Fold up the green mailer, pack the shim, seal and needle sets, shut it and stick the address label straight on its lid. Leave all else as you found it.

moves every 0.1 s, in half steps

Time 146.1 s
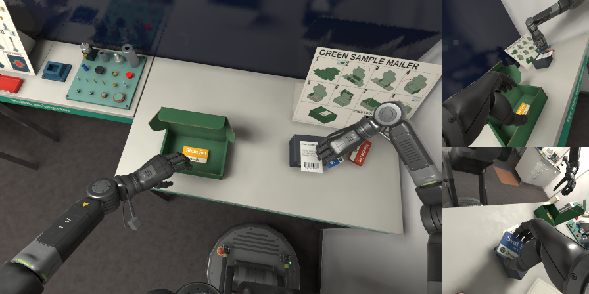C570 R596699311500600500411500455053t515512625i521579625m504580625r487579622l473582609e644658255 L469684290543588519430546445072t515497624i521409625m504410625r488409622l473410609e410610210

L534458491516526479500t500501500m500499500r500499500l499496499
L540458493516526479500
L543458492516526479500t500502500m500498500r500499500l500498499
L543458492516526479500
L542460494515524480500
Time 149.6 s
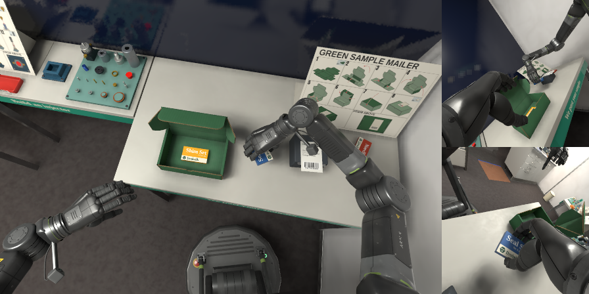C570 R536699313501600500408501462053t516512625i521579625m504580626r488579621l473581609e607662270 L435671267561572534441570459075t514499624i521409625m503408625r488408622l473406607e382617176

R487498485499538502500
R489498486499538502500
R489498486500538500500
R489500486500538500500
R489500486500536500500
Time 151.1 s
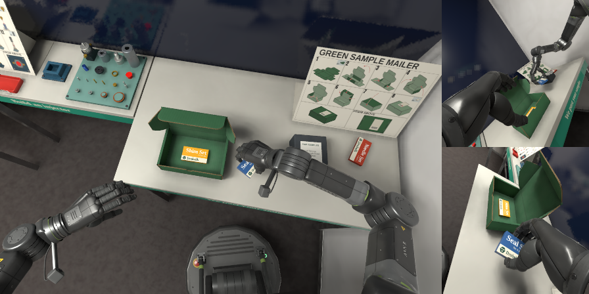C570 R525699303500600500424500565053t516512625i521579625m504580626r488579621l473581609e615670260 L434671266561572534441570459075t514499624i521409625m503408625r488408622l473406607e382617176

R490498487500538500500
R488498488500536500500
R488500488500536500500t499515498m500497499r500497500l500499500
R487500485500538500500
R489498486500538500500
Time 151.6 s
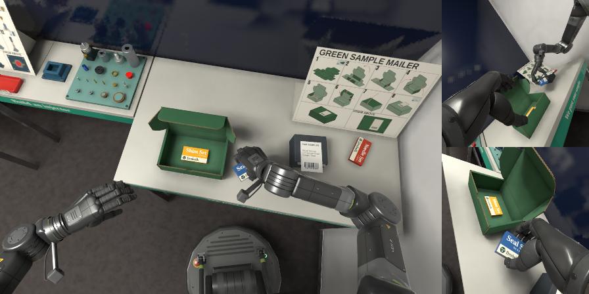C570 R521699299500600500451500587053t515512624i521579625m504580626r488579622l473580609e608675260 L434671266561572534441570459075t514499624i521409625m503408625r488408622l473406607e382617176

R486498487500538500500
R481500488500538500500
R473500488500536500500
R460500491501534498500
R435500500501528498500
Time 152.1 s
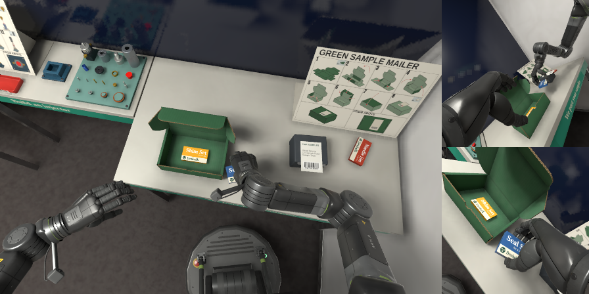C570 R513700296500600500482500598053t515512624i521579625m504580626r488579622l473580609e593681262 L435670266561572534441570459075t514499624i521409625m503408625r488408622l473406607e382617176

R412500507500520500500e394500523
R400500515500512500500e392490523
R400502524500506500500e397484516
R404506539500510500500e399478511
R411510553500516500500e404464515
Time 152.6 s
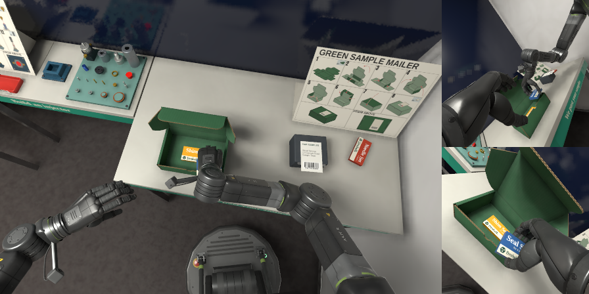C570 R486701303501600500495500600053t515512624i521579625m504580626r488579622l473580609e565679267 L434670266561572534441570459075t514499624i521409625m503408625r488408622l473406607e382617176

R423522562500522500500e418446523
R436536566501526503500e429436523
R464558563501526503500e449446517
R492576553501522503500e467464512
R505572537e483480508
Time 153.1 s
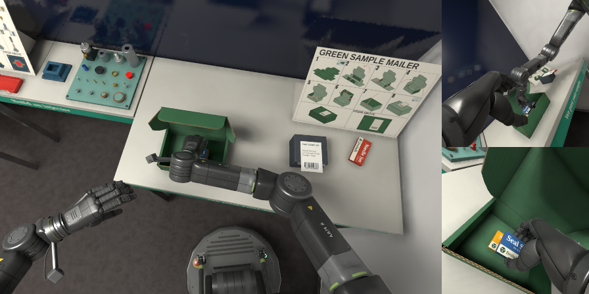C570 R474716319501600500516500599053t515512624i521579625m504580626r488579622l473580609e548665272 L434671267561572534441570459075t514499624i521409625m503408625r488408622l473406607e382617176

R506552520501504503500e490490502
R505526509e494496499
R504508502t500511499i500494500m500498500r500498500l500499500
R503500499500500500500t500504500i500498500m500499500r500499500
Rt500499500i500501500m500501500r500501500l500501500
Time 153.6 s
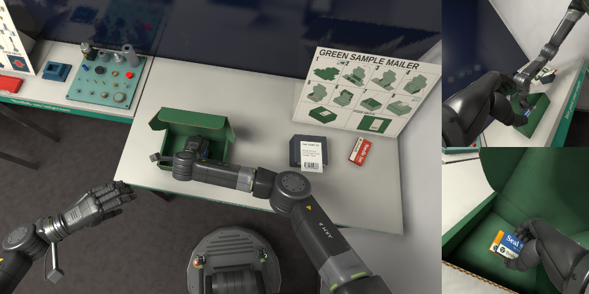C570 R475721320500600500517500599054t516511625i521580626m504580626r488579622l473579609e547664273 L434671267561572534441570459075t514499624i521409625m503408625r488408622l473406607e382617176

Rt500499500i500501500m500501500r500501500l500502500
Rt500499500i500502500m500502500r500502500l500503500
Rt500498500i500502500m500503500r500503500l500503500
Rt500495500i500506500m500506500r500507500l500507500
Rt500494500i500507500m500508500r500508500l500507500
Rt500496500i500506500
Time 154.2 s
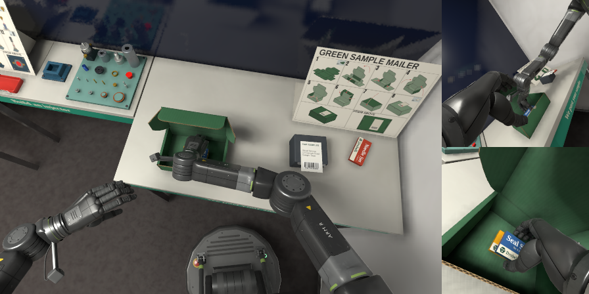C570 R475721320500600500517500599068t516504625i521587626m504588626r488588622l473589609e547664272 L434671267561572534441570459075t514499624i521409625m503408625r488408622l473406607e382617176

Rr500503500
Rl500502499
Rt499501500
hold
Rl500499501
hold
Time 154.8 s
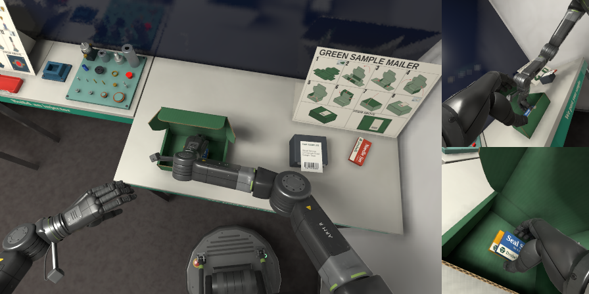C570 R475721320500600500517500599070t515504625i521589626m503590626r488589622l473591608e547664272 L434671267561572534441570459075t514499624i521409625m503408625r488408622l473406607e382617176

R503490499l500499501
R501454494500498500500l500501500e505468519
R502418481500494500500e515450531
R510412456500486500500m500499500e534460528
R524426436500476500500e553466528
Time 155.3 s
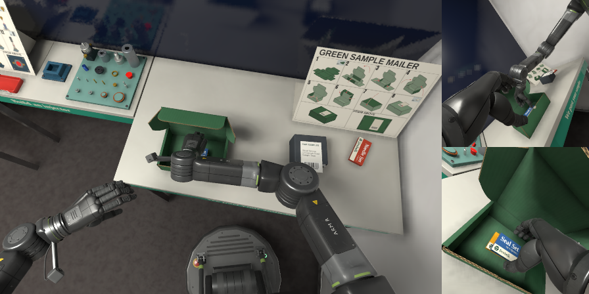C570 R475708316500600500512500599070t515504625i521589626m504590626r488590622l473591609e552657277 L434671267561572534441570459075t514499624i521409625m503408625r488408622l473406607e382617176

R548450429500472500500e575468528
R574474432498472499500e591480520
R591488442498478499500e598494510
R599492454498486499500e600498502
R601494468498492499500e600500496
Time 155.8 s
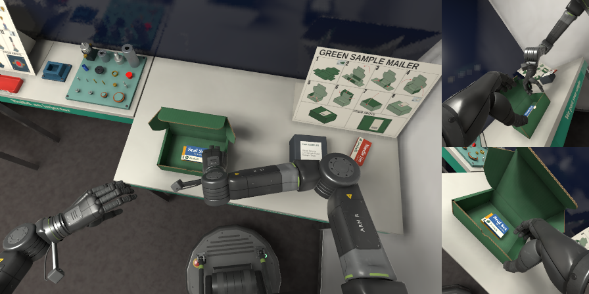C570 R494700299500600501491499600070t515504625i521589626m504589626r488590622l473591608e576653282 L435671267561572534441570459075t514499624i521409625m503408625r488408622l473406607e382617176

R604496478e603498488
R608496484498496499500e607492481
R607492486498494499500t500499500m500501500r500501500e610484474
R609488491498488499500e616478464
R606484496500484500500i500501500l500501500e619472452
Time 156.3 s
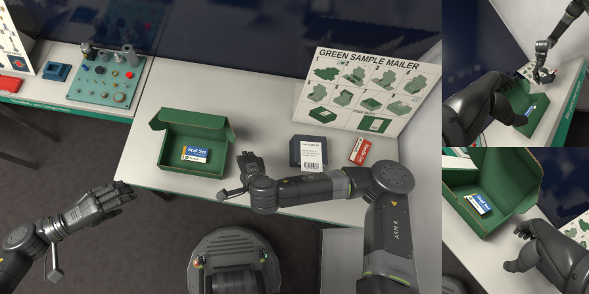C570 R522698295500600500484500599070t515504625i521589626m504590626r488590622l473591608e606650275 L434671267561572534441570459075t514499624i521409625m503408625r488408622l473406607e382617176

R607480501500480500500e621464437
R606480503498478499500
R604480502498478499500
R605482504500480500500r500501500
R607488510500480500500
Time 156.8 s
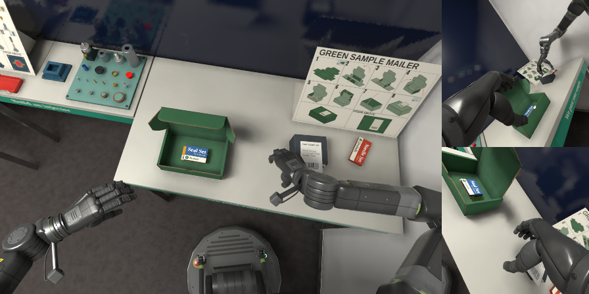C570 R548694295500600500467500594071t515504625i521590626m504590626r488590622l473591609e637640253 L435670266561572534441570459075t514499624i521409625m503408625r488408622l473406607e382617176

R607496516500478500500t500499500m500501500l499502499
R603506523500478500500
R601514529500478500500i500501500
R599520533500478500500
R600522537500478500500r500501500
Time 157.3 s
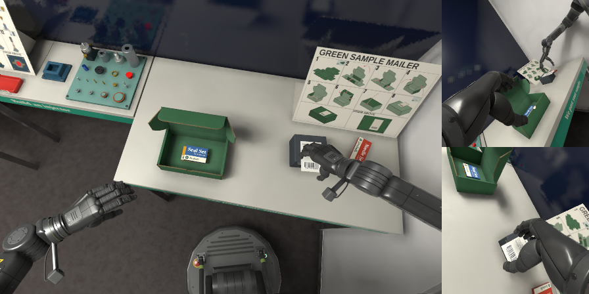C570 R575694300500600500449500586072t515503625i521590626m503591626r488591622l473590609e650633230 L435670266561572534441570459075t514499624i521409625m503408625r488408622l473406607e382617176

R599524539500478500500
R597524538500478500500t500499500m501501500
R597524538500478500500
R597522538500478500500i500501500l499504499
R597524538501476498500
